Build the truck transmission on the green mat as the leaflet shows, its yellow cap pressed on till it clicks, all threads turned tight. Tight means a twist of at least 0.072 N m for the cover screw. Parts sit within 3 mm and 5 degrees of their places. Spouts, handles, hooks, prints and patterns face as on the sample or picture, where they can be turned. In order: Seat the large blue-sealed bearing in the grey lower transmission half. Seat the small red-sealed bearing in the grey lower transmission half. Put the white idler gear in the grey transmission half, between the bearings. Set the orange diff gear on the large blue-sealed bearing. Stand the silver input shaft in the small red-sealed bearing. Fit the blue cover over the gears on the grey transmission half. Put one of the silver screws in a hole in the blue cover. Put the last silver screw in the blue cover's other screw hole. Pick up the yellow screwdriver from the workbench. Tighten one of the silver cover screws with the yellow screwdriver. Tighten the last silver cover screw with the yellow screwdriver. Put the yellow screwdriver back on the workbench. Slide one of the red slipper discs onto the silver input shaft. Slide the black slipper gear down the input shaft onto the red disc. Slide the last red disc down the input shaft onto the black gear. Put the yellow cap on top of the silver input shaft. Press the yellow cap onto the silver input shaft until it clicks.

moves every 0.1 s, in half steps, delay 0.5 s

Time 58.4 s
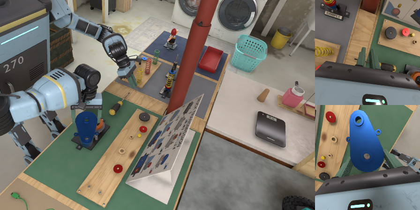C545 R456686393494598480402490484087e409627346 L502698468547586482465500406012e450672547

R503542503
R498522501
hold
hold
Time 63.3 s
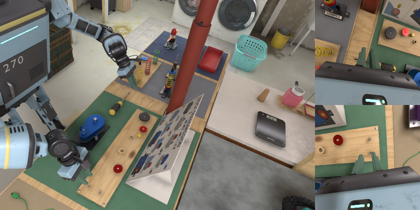C545 R466711337539592490475500403024e378630319 L502698468547586482465500406012e450672547

R500508500
R498520501
R497528503498498501500
R497530503
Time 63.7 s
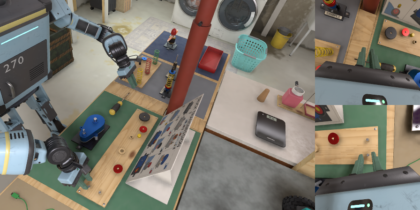C545 R467714336540591491477500403024e378631319 L502697468547586482465500406012e450672547

R498524501500500500476
R500512500
hold
hold
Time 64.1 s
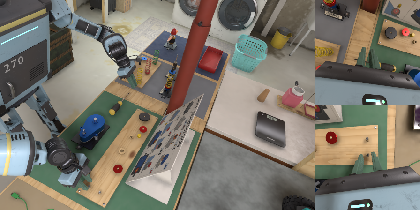C545 R466717336539591491477500403024e378632319 L502698468547586482465500406012e450672547

hold
hold
hold
R499486498
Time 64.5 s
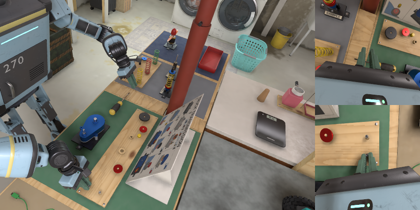C545 R466721337539591491477500403008e379635319 L502698468547586482465500406012e450672547

R498470504
R490456526500498500500
R482452554e496470498
R475458576500498500500e503472500
R472466591500496500500
R467476598
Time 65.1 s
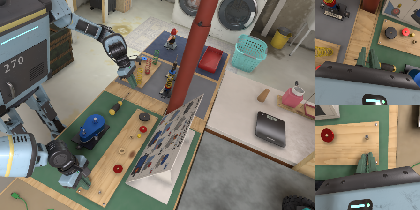C545 R466717337539591491477500403008e378633319 L502698468547586482465500406012e450672547

R470470598500498500500
R468472596500496500500
R467474598500496500500e535486523
R467474598500496500500e543482530
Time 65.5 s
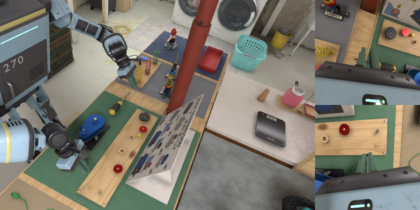C545 R461709353539591492480500402008e379628319 L502698468547587482465500406012e450672547

R468474596
R468482596500496500500
R470494595500496500500
R476528577
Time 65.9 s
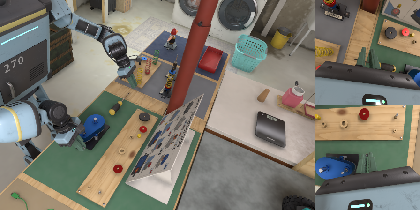C545 R454702374540591492482500402008e385626322 L502698468547586482465500406012e450672547

R482558554e538536539
R492558528500498500500e522534523
R499540508e508526509
R498524501e501516502
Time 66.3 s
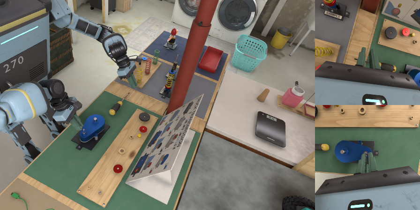C545 R447698396541591493485500401008e396625331 L502698468547586482465500406012e450672547

hold
hold
hold
R497504497
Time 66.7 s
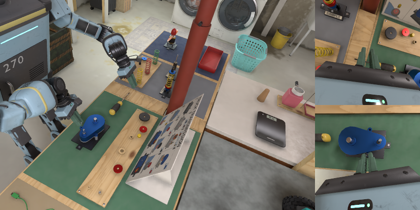C545 R444709404540591493485499401008e402633337 L502698468547587482465500406012e450672547

R497508497
R497506500
hold
R500500500
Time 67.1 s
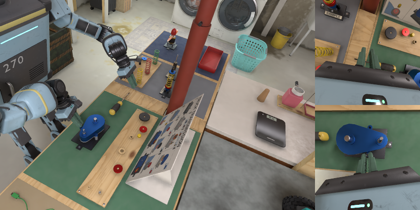C545 R444710404540591494485499401008e402633337 L502698468547586482465500406012e450672547

hold
hold
R500504500
R500508500
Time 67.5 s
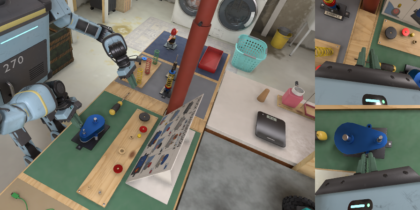C545 R444711403540591494486499401008e401634337 L502698468547586482465500406012e450672547

R501512502
R501512502
R500508500
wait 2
R500500500500500500511
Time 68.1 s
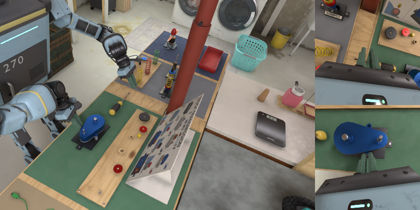C545 R444712403540591493485499401008e401635337 L502698468547586482465500406012e450672547

hold
hold
hold
R500494500
